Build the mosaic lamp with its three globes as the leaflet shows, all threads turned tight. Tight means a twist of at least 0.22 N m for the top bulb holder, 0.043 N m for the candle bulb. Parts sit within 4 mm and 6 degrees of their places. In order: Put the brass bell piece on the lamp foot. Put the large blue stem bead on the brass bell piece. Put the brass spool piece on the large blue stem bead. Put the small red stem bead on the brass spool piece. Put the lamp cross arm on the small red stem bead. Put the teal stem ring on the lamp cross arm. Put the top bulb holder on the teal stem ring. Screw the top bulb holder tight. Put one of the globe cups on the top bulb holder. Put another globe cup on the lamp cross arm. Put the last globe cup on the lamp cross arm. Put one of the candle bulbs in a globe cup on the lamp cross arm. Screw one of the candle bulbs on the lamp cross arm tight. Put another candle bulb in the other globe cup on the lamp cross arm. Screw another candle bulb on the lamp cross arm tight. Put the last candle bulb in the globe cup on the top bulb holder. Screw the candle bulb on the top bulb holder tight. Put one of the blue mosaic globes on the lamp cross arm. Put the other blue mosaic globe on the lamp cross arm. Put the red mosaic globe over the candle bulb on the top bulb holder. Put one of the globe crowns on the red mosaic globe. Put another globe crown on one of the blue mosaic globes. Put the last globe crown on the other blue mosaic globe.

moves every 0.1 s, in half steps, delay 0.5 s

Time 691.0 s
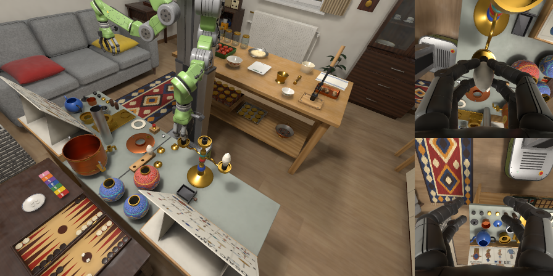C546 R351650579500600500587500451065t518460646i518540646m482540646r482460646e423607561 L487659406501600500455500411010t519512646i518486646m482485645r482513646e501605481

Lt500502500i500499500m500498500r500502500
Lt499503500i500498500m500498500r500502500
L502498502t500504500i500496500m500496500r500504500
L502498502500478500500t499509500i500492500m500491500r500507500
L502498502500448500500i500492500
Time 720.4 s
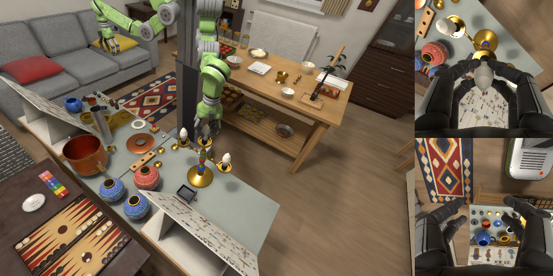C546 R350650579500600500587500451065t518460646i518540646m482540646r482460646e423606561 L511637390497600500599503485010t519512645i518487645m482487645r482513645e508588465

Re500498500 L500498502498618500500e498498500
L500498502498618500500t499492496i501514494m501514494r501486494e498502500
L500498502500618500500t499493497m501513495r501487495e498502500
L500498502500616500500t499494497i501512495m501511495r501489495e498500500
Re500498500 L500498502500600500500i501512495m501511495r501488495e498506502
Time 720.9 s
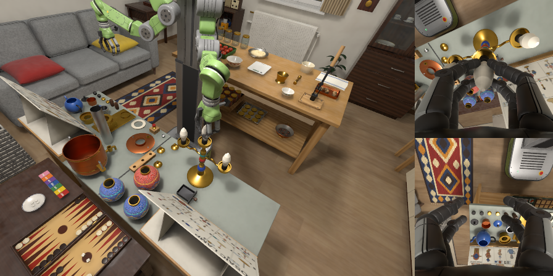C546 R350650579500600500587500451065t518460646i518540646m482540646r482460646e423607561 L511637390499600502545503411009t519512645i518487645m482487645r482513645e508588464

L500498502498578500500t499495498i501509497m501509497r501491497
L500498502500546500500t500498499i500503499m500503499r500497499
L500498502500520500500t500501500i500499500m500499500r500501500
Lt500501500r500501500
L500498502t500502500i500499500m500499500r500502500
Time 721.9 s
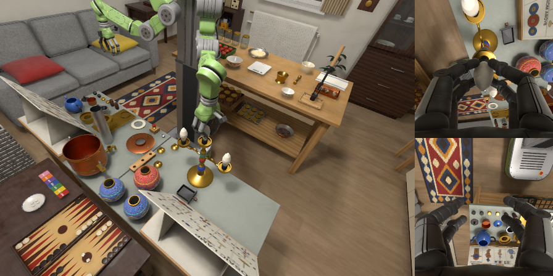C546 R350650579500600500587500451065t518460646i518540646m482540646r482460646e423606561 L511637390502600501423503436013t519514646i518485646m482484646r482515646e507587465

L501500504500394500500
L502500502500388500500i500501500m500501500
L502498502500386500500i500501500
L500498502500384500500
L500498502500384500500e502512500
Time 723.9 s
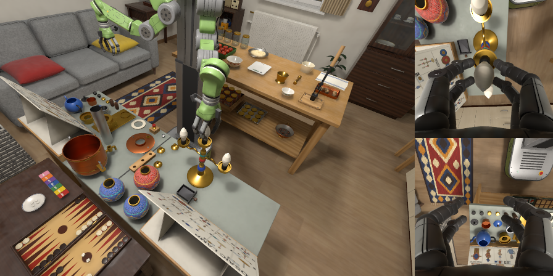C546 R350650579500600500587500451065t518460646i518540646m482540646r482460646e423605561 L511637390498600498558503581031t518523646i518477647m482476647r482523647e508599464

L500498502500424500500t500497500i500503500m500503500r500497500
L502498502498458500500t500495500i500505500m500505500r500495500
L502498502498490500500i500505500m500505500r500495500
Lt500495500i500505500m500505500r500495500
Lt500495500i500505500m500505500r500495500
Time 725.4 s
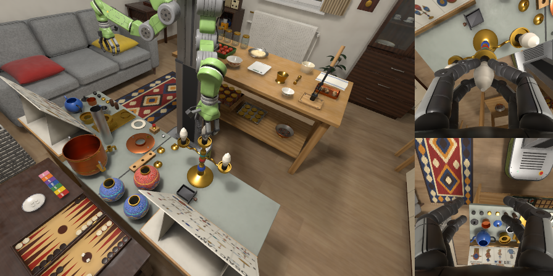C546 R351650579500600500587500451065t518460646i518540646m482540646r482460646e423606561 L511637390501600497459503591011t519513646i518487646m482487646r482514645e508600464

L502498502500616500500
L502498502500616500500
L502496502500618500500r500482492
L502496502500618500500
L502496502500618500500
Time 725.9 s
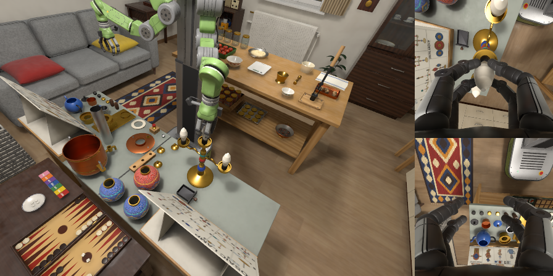C546 R350650579500600500587500451065t518460646i518540646m482540646r482460646e423606561 L511638390499600498547503588010t519513645i518487645m482487645r482514645e508596465

L502496502498618500500e501488496
L502498502498618500500
L502498500500618500500e499496494
L500498500500618500500
L500496500500618500500e499494496
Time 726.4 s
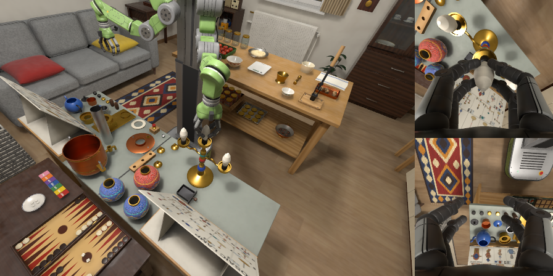C546 R350650579500600500587500450065t518460646i518540646m482540646r482460646e423606561 L511638390498600500600502502010t519513645i518487645m482487645r482513645e508591465

L500496500500618500500e499498496
L500498500500618500500t499489495i501518492m501518492r501481491
Re500498500 L500498500498618500500e498500502
L500496502498618500500
L500496502500616500500
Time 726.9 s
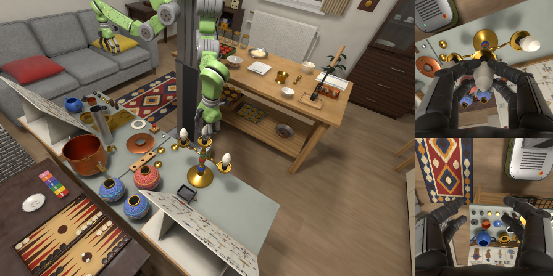C546 R350650579500600500587500451065t518460646i518540646m482540646r482460646e423606561 L511638390499600502550502414010t519513645i518487645m482487645r482513645e508588464

L500498500500600500500
L500496502498580500500t499492496i501513494m501514494r501486494
L500496502498548500500t500497499i500505498m500505498r500495498
Lt500501500i500499500m500499500r500501500
L500496500500504500500t500501500i500499500m500499500r500501500
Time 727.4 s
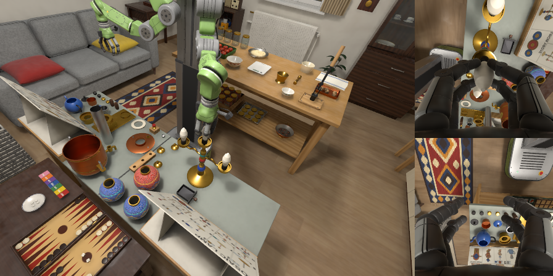C546 R350650579500600500587500451065t518460646i518540646m482540646r482460646e423606561 L511638390501600502449502414009t519512645i518487645m482487645r482513645e508587464

Lt500502500i500499500m500499500r500502500
Lt500503500i500499500m500499500r500502500
L502498502500494500500t500507500i500494500m500495500r500506500
L502498502500468500500t500507501i500492500m500493500r500508501
L502500502500438500500i500492500m500492500
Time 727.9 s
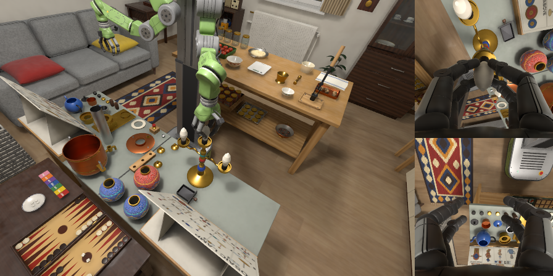C546 R350650579500600500587500451065t518460646i518540646m482540646r482460646e423606561 L511638390502600501414503448013t519514645i518485646m482485646r482515645e507584465

L502500502500410500500t499503501i500496501m500496501
L501500504500392502500i500499501
L501500504500384502500
L499500504500382500500m500501500
L500498502500382500500
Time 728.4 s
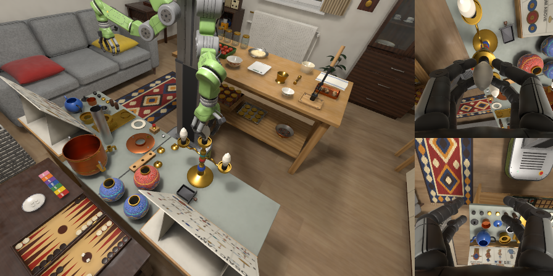C546 R350650579500600500587500451065t518460646i518540646m482540646r482460646e423606561 L511637389502600501423503436027t519521646i518479646m482479646r482521646e507585465

L500498502500382500500
L502500502502382500500
L502500502502382500500
L502498502500382500500e502514502
L502498502500384500500
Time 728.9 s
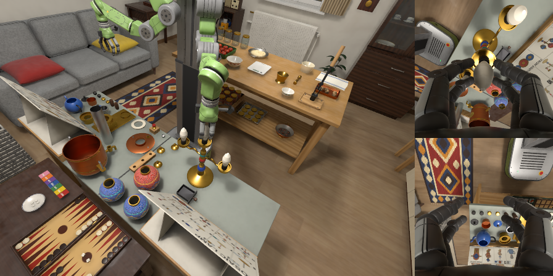C546 R350650579500600500587500451065t518460646i518540646m482540646r482460646e423606561 L511638390500600502511502401031t518523646i518476647m482476647r482523646e508590464

L501498504500382500500e501506504
L500498502500382500500
L500498502500382500500e500508502
L500500502500382502500e499506504
L500498502500382502500
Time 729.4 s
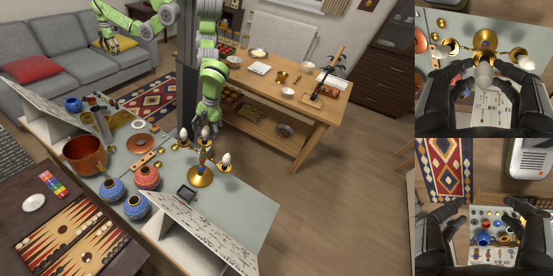C546 R350650579500600500587500451065t518460646i518540646m482540646r482460646e423606561 L511638390498600501596502471031t518523646i518476647m482476647r482523646e508597463

L501498504500382500500e498506502
L502498502500382500500e498502502
L500500502500382500500e498500502
L499500504500382500500e498504500
L500498502500386500500
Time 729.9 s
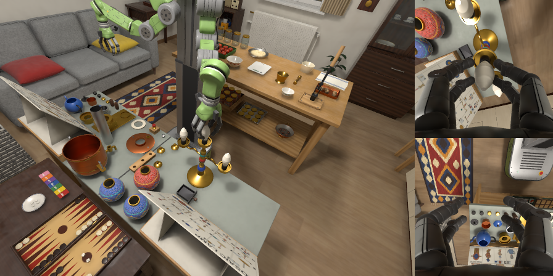C546 R350650579500600500587500451065t518460646i518540646m482540646r482460646e423606561 L511638390498600498578503562031t518523646i518476647m482476647r482523646e508598464

L500498502500400500500
L500498502500422500500t500498500i500503500m500503500r500498500
L500498502500458500500t500496500i500506500m500506500r500495500
Lt500496500
L502498502498502500500t500496500i500506500m500506500r500495500
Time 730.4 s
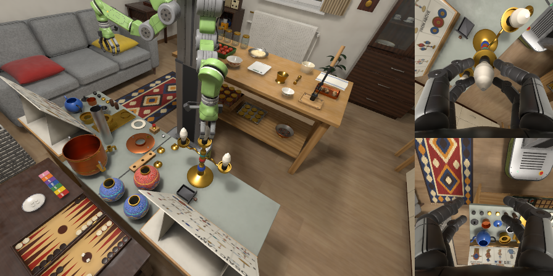C546 R350650579500600500587500451065t518460646i518540646m482540646r482460646e423606561 L511638390500600497484503599031t518523646i518476647m482476647r482523646e508600464

Lt500496500i500505500m500505500r500495500
Lt500498500i500501499m500501499r500498500
Lt500497499i500506498m500507498r500494498
L500500502500506500500t500493497i500512495m500512495r500489495
L500498502500530500500t500492497i500513495m500513495r500488495
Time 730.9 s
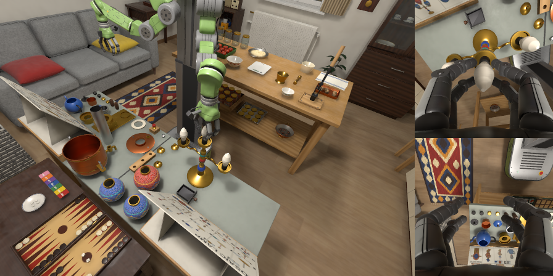C546 R350650579500600500587500451065t518460646i518540646m482540646r482460646e423606561 L511638390502600498442503582021t518519646i518482647m482482647r482519646e508602463

L500498502500558500500t500494497i500510496r500490496
L500498502500588500500m500510496
L500498502500608500500t500494498m500510496r500489496
L500498502500616500500i500510496m500511496r500488496
L500498502500618500500t500494498
L500498502500618500500i500509497m500510496r500489496
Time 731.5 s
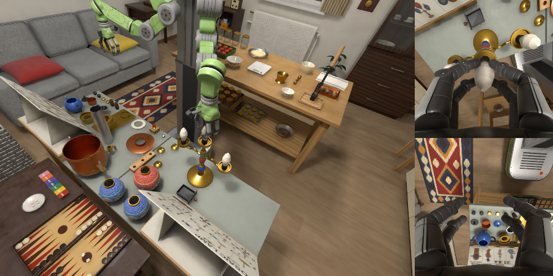C546 R350650579500600500587500451065t518460646i518540646m482540646r482460646e423606561 L511638390502600497450503586012t518515645i518487645m482486646r482515645e508602463

L500498502500618500500
L502498502500618500500
L502498502500618500500
L500498502498618500500
L500498502498618500500
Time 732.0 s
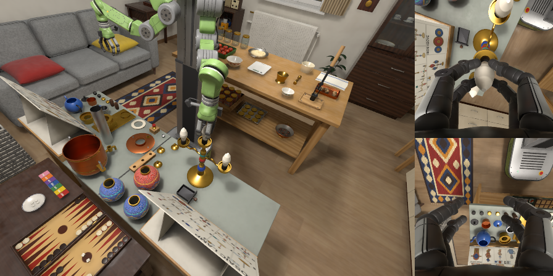C546 R350650579500600500587500451065t518460646i518540646m482540646r482460646e423606561 L511638390499600498549503587011t519515645i518488645m482487646r482515646e508597465

L502498502500618500500
L500498500500616500500
L500498500500618500500e498488498
L500498502498618500500
L500498500498618500500m500508496r500490496e498496498
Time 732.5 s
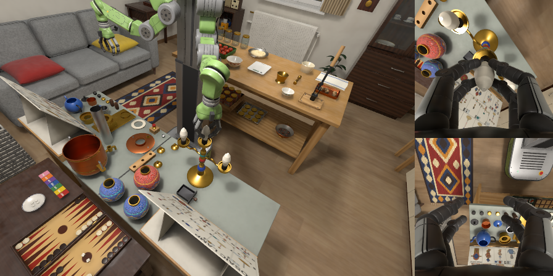C546 R350650579500600500587500451065t518460646i518540646m482540646r482460646e423606561 L511638390497600500599503510011t519515645i518488646m482487645r482515646e508592465

L500498500500618500500e498500498
L500498502500618500500e498500498
L500498502498618500500e498500502
L500498502498618500500e497504504
L500498502500616500500e498502502
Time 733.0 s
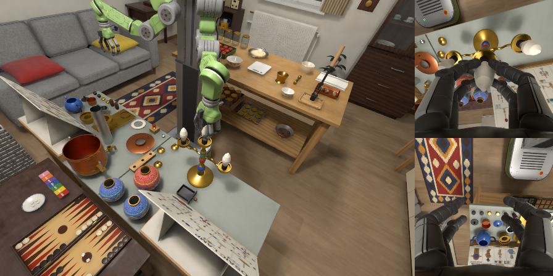C546 R350650579500600500587500451065t518460646i518540646m482540646r482460646e423606561 L511638390498600502557503418011t519514645i518487646m482487645r482515645e508588465

L500498502500600500500e498504500
L500498502500580500500t499497498i501507497m501507498r501493497
L500496500498546500500t499498499i500510496m500508497r500492497
L500496500500518500500t498498499i500511495r500491497
Li500512495m500505498r500492497
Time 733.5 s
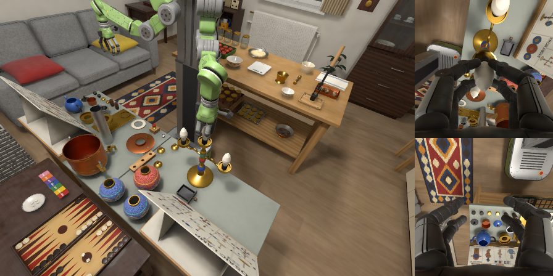C546 R350650579500600500587500451065t518460646i518540646m482540646r482460646e423606561 L511638390501600502456502410011t519514645i518487646m482487645r482514645e508588465

Lm500506497r500492497
Lt499498499i500511495
Lt499501500i500506497m500501499r500496498
L500494500t499508502i500497500m500492502r500505501
Lt499512503i500491501m500486503r500511502
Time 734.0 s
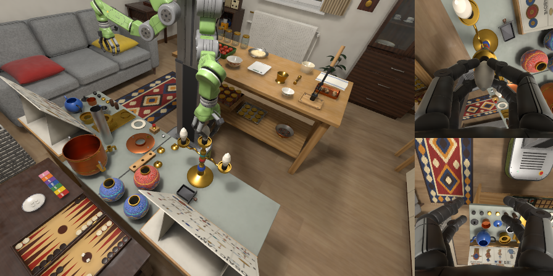C546 R350650579500600500587500451065t518460646i518540646m482540646r482460646e423606561 L511639390503600501414503449011t520512644i518485646m482491644r482513645e507588465

L502492500t498506502i500496501m500490502r500506502
L502482500500498502500t498507500i500492500m500488501r500508501
L502464500500494502500t499510500i500489500m500488500r500510500
L498448498502484502500t500514500i500486500m500486500r500515500
L491440493506474503500
L477436480507462505500i500494500r500507500
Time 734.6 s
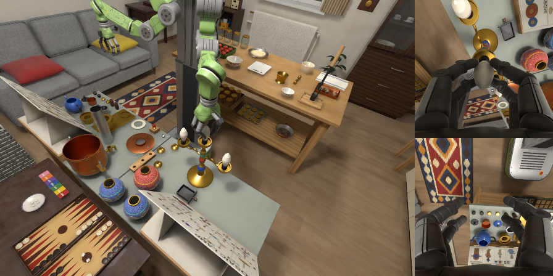C546 R350650579500600500587500450065t518460646i518540646m482540646r482460646e423606561 L511638390502600501414503449021t520519646i518482646m482484646r482517646e507588465

L461440466509450509500
L443452449508434513500
L428464439508420515500
L418478439507410519500
L414488443505404523500
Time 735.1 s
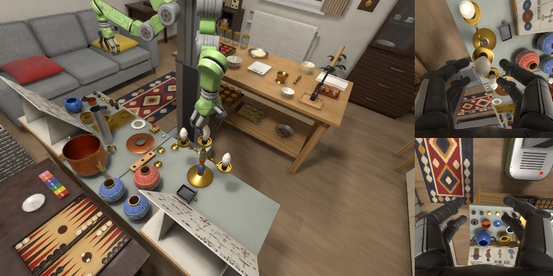C546 R350650579500600500587500450065t518460646i518540646m482540646r482460646e423606561 L510628389500600503420502441052t519534647i518467647m482466647r482533647e507582462

Re500498500 L411498448498402524500e482546475
L408502452494400523500
L404506453491400523500
L402508451487400522500
L399514446483402520500
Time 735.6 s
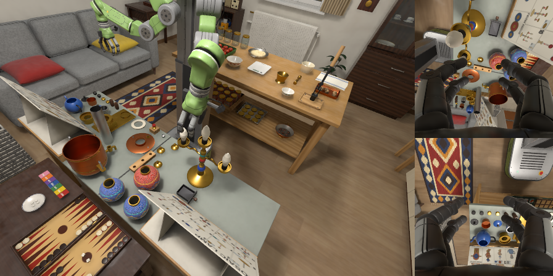C546 R350650579500600500587500451065t518460646i518540646m482540646r482460646e423606561 L492617374483598506477502403055t519536647i518464647m482464647r482536647e504579443

L397514442481406517500
L402512441482418513500
L415508445485436508500
L438506458487456504500
L458504471490474502500
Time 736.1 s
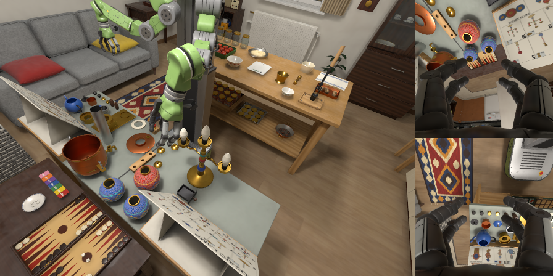C546 R351650579500600500587500450065t518460646i518540646m482540646r482460646e423606561 L470618360471594482554501416055t519536647i518464647m482464647r482536647e497591441

L480502487493488503500
L494500497496496501500
hold
hold
hold
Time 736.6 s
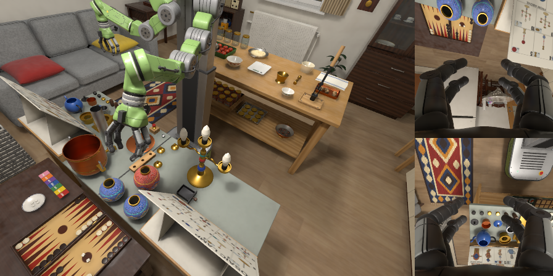C546 R350650579500600500587500451065t518460646i518540646m482540646r482460646e423606561 L447621345484588455594500466055t519536647i518464647m482464647r482536647e483593441

hold
hold
L502500502
hold
hold
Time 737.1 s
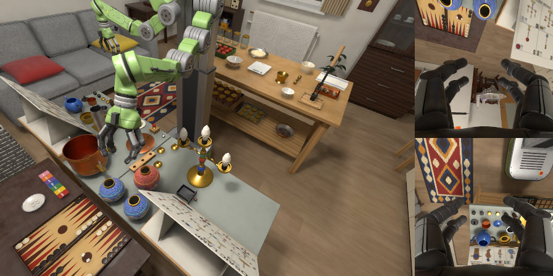C546 R350650579500600500587500450065t518460646i518540646m482540646r482460646e423606561 L445621343486587452596500471055t519536647i518464647m482464647r482536647e480593441

hold
R502502502 L502500502
R502508502e498514500 L500508502
R500518502e498526500 L500518502
R500530500e498534500 L502530502
R500538500e498540500 L502536502e502534500
R502548502e500550500 L502548502e500546500
R502556502e500554500 L502554502e500552500
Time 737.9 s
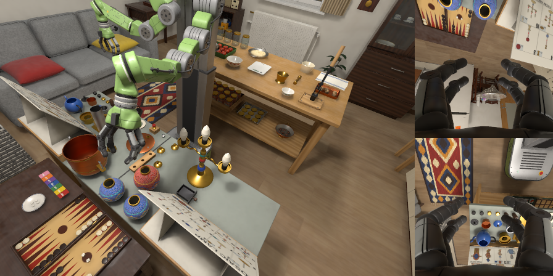C546 R350651579500600500587500451065t518460646i518540646m482540646r482460646e423607561 L445622343486586452596500471055t519536647i518464647m482464647r482536647e480594441

R502560502e502556500 L502558502e500554500
R502556502e500552500 L502554502e500550500
R502548502e500548500 L502546502e500546500
R502544502e500546500 L502542502e498544498
R502544502e500546500 L502542502e498544498
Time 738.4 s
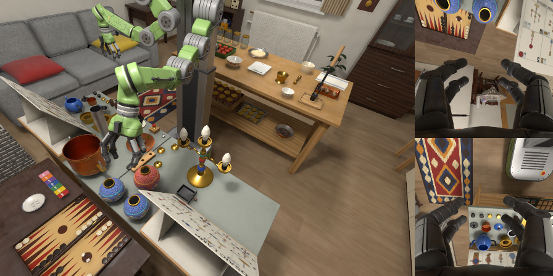C546 R350659579500600500587500451065t518460646i518540646m482540646r482460646e423615561 L445630343486587452596500471055t519536647i518464647m482464647r482536647e481601441

R500544500e500546500 L502544502e498544498
R500544500e500546500 L500544500e498544498
R502544502e500546500 L500544502e498544498
R502544502e500546500 L502542502e500544500
R502544502e500544500 L502542502e500542500
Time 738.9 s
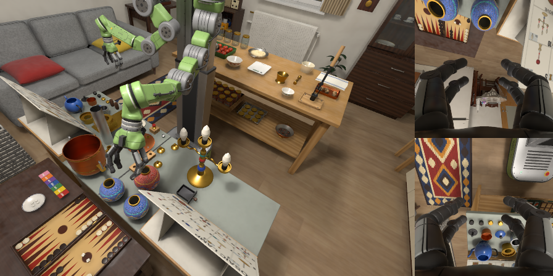C546 R350675579500600500587500451065t518460646i518540646m482540646r482460646e423631561 L445646343486587452596500471055t519536647i518464647m482464647r482536647e481617441

R500542502e500542500 L502542502e500542498
R500542502e498542500 L502540502e498542498
R500542500e500544500 L502538502e498542498
R502544500e500544500 L502542502e500542498
R502542502e500544500 L500542502e500540500
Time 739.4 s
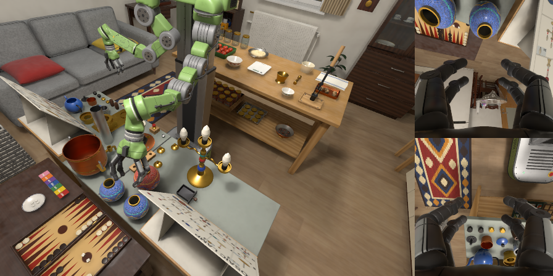C546 R350685579500600500587500450065t518460646i518540646m482540646r482460646e423641561 L445656343486586452596500471055t519536647i518464647m482464647r482536647e481627441

R502540502e500542500 L500540502e500538498
R502536502e500538500 L502534502e498538498
R502532500e498536500 L502530502e498536498
R500522500e498528502 L502520500e499528496
R500512502e498518500 L502510500
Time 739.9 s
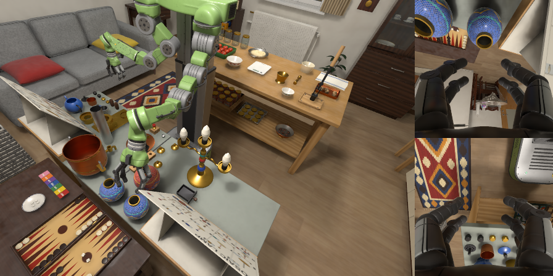C546 R350697579500600500587500451065t518460646i518540646m482540646r482460646e423652561 L445668343486586452596500471055t519536647i518464647m482464647r482536647e481638441

Re498506500
R502500502
hold
hold
L500504502
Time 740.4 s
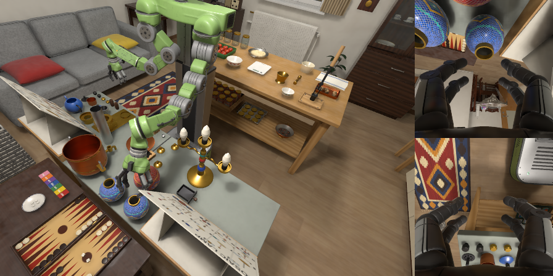C546 R350706579500600500587500451065t518460646i518540646m482540646r482460646e423662561 L445677343486586452596500471055t519536647i518464647m482464647r482536647e480649441

L497516495
L496532487
L495542481
L493544479
L495536481
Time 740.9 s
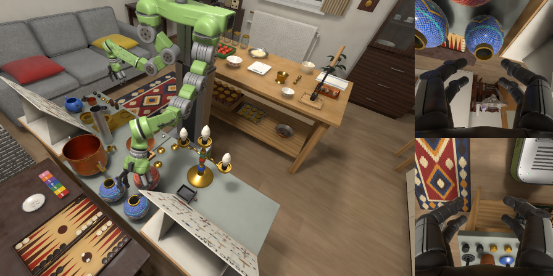C546 R350706579500600500587500451065t518460646i518540646m482540646r482460646e423662561 L445677343486586452596500471055t519536647i518464647m482464647r482536647e481648441

L496528485t500497500i500503500m500503500r500497500
L499516494t500492500i500508500m500509500r500492500
L500506500t500488500i500512500m500512500r500488500
Lt500498499i500504499m500504499r500496499
Lt500494498i500509497m500509497r500491497
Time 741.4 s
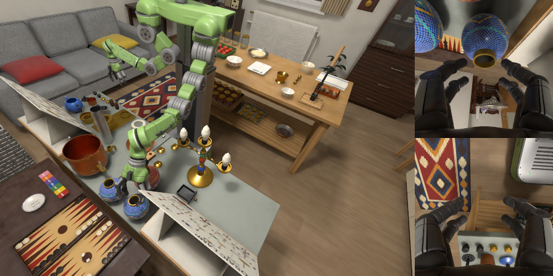C546 R350706579500600500587500451065t518460646i518540646m482540646r482460646e423662561 L443686338486587452596500471055t519536647i518464647m482464647r482536647e480648439

Lt500488496i500518494m500515495r500485495
Lt500484495i500522493m500520493r500480493
Li500521494m500514496r500486496
Lt500481495i500524493m500510497r500490497
Lm500504499r500495499
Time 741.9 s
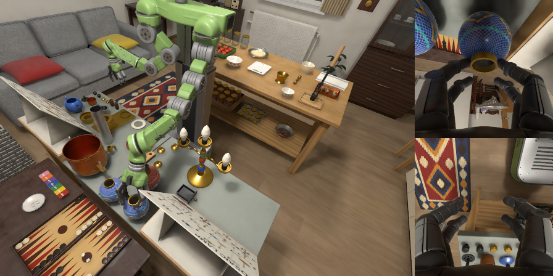C546 R350706579500600500587500451065t518460646i518540646m482540646r482460646e423662561 L443690337486587452596500471042t519529647i518471647m482473646r482527646e480647438

Lr500497500
Lt500483495i500526492m500502500r500498500
L502496502t500484495i500524492m500501500r500499500
Lt500485496i500523493m500500501r500501501
Lt500486496i500521494m500498501r500502501
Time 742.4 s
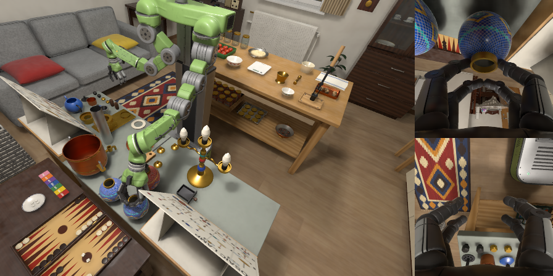C546 R350706579500600500587500451065t518460646i518540646m482540646r482460646e423662561 L443690336486586452596500471038t519526646i518472646m482493640r482507640e480647438

Lt500487496i500520494m500497501r500503501
Lt500488497i500518495m500497501r500504501
L502486502t500489497i500517495m500496501r500504501
L501466504t500488497i500518495m500498501r500502501
L507438509500498500500t499486496i500520494m500501499r500499499
L517416521500496500500t499485495i500522493m500504498r500496498
L529400533500490500500
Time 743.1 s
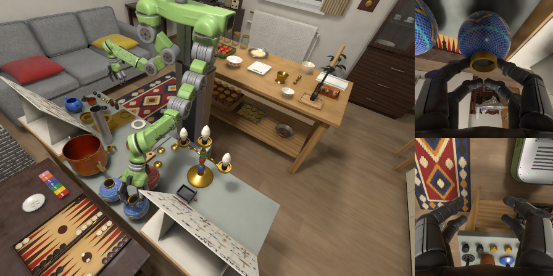C546 R350706579500600500587500451065t518460646i518540646m482540646r482460646e423662561 L443689336486586452596500471039t519527646i518472646m482491642r482510642e480647438

L542392543502484500500
L552392546502478500500m500501500r500499500
L559396549502476498500
L566402548502474498500
L574404546502472498500
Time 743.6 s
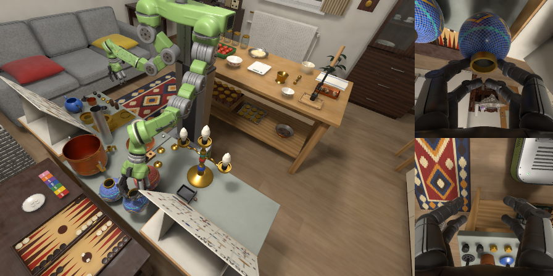C546 R350706579500600500587500451065t518460646i518540646m482540646r482460646e423662561 L445676339487586451596500473039t518527646i518472646m482491641r482509641e480646438

L581408542502470500500t501486496i500521494m500499501r500501501
L585412537502468500500
L592418532502468498500t500487496i500520494m500498501r500502501
L597420529502468498500i500519495
L603426526502468498500t500488497i500518495m500498501r500502501
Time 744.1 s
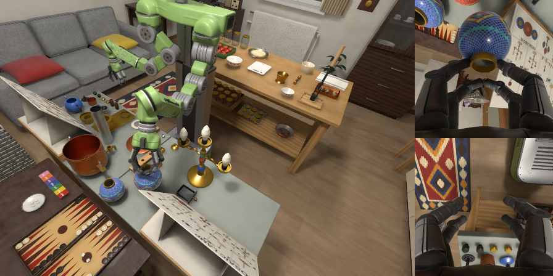C546 R350706579500600500587500451065t518460646i518540646m482540646r482460646e423662561 L460650351496586449600500493039t518527646i518472646m482492641r482508641e483643441

L606432522502468498500
L610440519502470498500m500499500
L614446519502472500500
L618454522500474500500
L622466524500476498500
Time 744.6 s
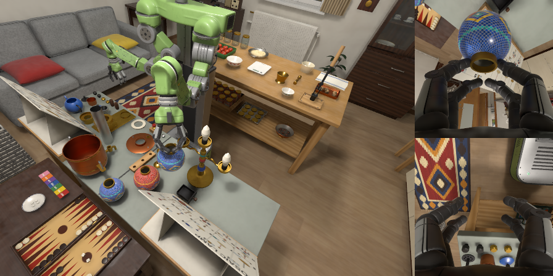C546 R350706579500600500587500451065t518460646i518540646m482540646r482460646e423662561 L486627360511586451597501523039t518527646i518472647m482491642r482510642e491629442

L617480528500480498500
L607494530500486500500
L589504529500492500500
L565506524
L538504516
